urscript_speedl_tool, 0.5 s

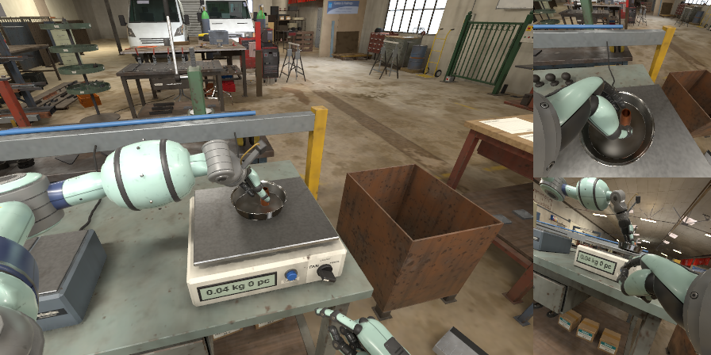R 129 537 243, -56 74 37, -29 -59 75, 0, tips 33 78 95, 29 109 121, 6 40 64, -10 38 59. L -13 396 549, 53 84 12, 34 -9 -94, 40, tips 15 -19 124, 21 -74 125, 4 -74 125, -13 -75 122. Camera 578, 0 54 84, 100 1 0

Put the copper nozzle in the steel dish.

speedl(in_tool([0.000, 0.000, 0.000, 0.00, 0.00, 0.00]), a=5) # right
rq_move(255) # right
set_thumb([0.000, 0.000, 0.000]) # right
set_index([0.000, 0.000, 0.000]) # right
set_middle([0.000, 0.000, 0.000]) # right
set_ring([0.000, 0.000, 0.000]) # right
speedl(in_tool([0.043, 0.022, -0.089, 0.00, 0.00, 0.00]), a=5) # left
rq_move(123) # left
set_thumb([0.000, 0.009, 0.000]) # left
set_index([0.000, -0.010, 0.000]) # left
set_middle([0.000, -0.010, 0.000]) # left
set_ring([0.000, -0.009, 0.000]) # left
